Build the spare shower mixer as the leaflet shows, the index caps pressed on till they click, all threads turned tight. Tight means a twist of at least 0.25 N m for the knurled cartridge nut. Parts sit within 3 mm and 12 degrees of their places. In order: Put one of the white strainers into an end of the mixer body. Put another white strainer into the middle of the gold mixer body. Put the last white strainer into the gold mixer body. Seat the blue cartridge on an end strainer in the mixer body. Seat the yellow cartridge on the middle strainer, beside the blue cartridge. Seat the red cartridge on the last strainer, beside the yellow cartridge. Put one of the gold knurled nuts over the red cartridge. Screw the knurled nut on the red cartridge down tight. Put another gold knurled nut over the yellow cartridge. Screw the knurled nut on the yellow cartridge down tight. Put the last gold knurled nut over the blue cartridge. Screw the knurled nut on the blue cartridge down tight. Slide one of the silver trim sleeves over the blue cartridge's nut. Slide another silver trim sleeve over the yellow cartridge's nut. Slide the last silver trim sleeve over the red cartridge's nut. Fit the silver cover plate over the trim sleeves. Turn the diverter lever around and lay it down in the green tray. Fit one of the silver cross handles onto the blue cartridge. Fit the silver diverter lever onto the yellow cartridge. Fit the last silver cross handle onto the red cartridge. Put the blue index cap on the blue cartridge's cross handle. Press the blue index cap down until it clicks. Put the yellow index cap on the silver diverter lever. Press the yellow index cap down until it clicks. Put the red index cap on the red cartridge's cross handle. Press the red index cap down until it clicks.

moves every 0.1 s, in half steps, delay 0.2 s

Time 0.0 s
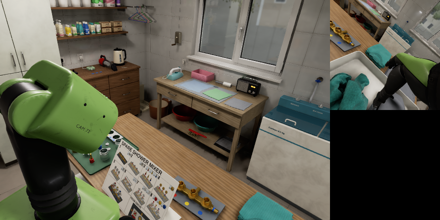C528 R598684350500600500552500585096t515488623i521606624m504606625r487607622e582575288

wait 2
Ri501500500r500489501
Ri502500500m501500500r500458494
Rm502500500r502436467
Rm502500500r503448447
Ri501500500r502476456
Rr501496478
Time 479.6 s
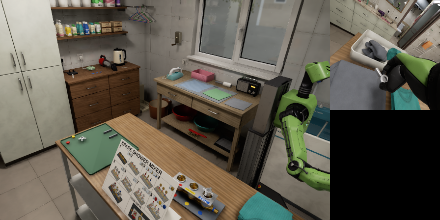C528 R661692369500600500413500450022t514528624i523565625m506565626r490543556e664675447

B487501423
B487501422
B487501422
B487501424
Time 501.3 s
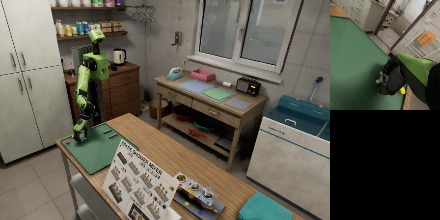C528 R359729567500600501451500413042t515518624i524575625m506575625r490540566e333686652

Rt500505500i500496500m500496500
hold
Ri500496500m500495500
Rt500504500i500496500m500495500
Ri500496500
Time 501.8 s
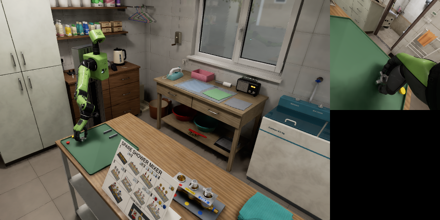C528 R359729567500600501451500413036t515521624i524572625m506572625r490540566e333686652

Rt500499500i500496500m501500500
Rt501506499i499498500m500498499r500500499
Rt501514497i499496499m500494498r500500497
Rt502518496i499495499m499492498
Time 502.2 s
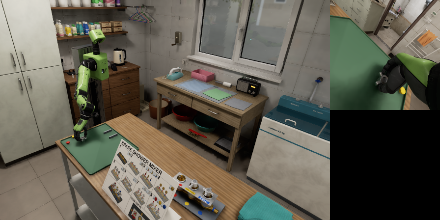C528 R359729567500600501451500413032t515523624i524569625m506569625r490540566e333686652

Rt501512497i500495499m500494498r500500497
R500494502t501513497i500493498m500493498r500500497
R500482502
R500464500498502500500r500500497
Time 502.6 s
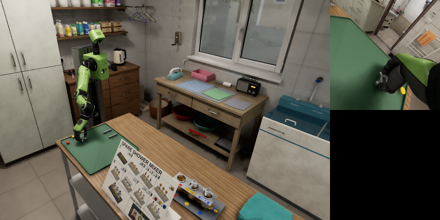C528 R359729567500600501451500413028t515526624i523569625m506569625r490540563e333686652

R500448500m499493498r500500497
R500434500t501514497
R500420500t501516496i499493499m499492498r500501497
R500412502500496500500t501518495i499492498m499491497
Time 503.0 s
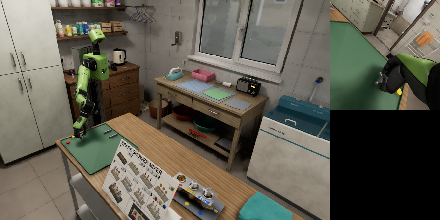C528 R359722567500600500450500413028t515525624i524568625m507568625r490540559e332684652

R500410502500494500500t501519495i499491498m499490497
R498416502500492500500t501520494i500490497m499489496r500501499
R496422502500492500500i500490498r500502499
R486444504500500500500
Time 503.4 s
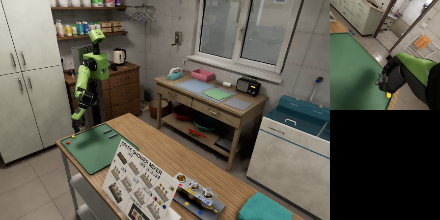C528 R359704567500600500452500412028t515526624i523568625m506568625r490541557e332678649

R472470506500512500500
R472492506502514500500
R486498504
R498498502500502500500
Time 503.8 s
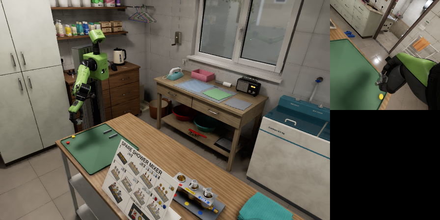C528 R356692568500600499451499413027t515526624i524568625m507568625r490543556e331674647

hold
hold
B501500503
B505500510
